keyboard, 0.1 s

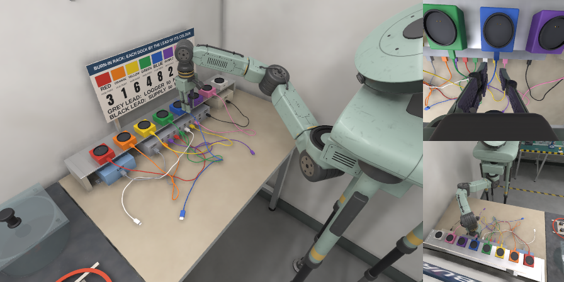R -104 590 882, 0 100 1, 62 0 78, 24. Base. Camera 1582, 0 67 74, 100 1 0

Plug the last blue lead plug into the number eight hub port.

> d1 r2 s15 q3
